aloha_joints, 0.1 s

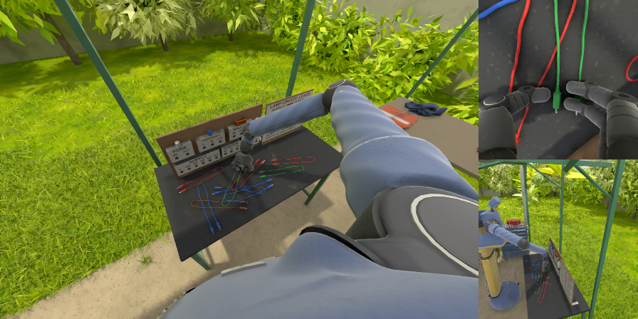R joints 81 44 -120 90 -47 -7 89, 756 -325 4, 8 8 -99, 68 72 11, 23, tips 0 -24 158, 15 22 160, -15 21 159. Torso joints 920. Base. Head -23 49. Camera 128 -38 913, 60 -26 -76, -40 -92 0
[1.412, 0.763, -2.099, 1.577, -0.820, -0.125, 1.546, 0.15, 0.000, -0.024, 0.158, 0.015, 0.022, 0.160, -0.015, 0.021, 0.159, 0.920, 0.000, 0.000, 0.000, -0.407, 0.851]

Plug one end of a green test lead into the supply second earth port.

[1.412, 0.761, -2.098, 1.575, -0.825, -0.119, 1.545, 0.10, 0.000, -0.020, 0.159, 0.015, 0.018, 0.160, -0.015, 0.019, 0.160, 0.920, 0.000, 0.000, 0.000, -0.406, 0.851]
